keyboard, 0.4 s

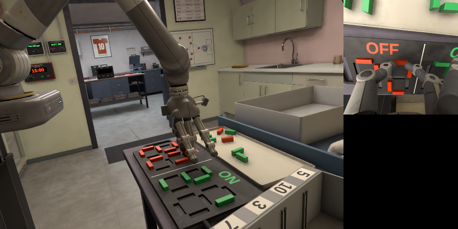R 14 289 688, 1 100 -4, 38 -4 -92, 20, tips 0 -23 175, 30 125 157, 0 20 178, -30 119 162. Camera 337, -3 24 97, 99 11 0

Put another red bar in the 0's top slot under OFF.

> r2 z24 thumb 0 -14 1 middle 0 15 1
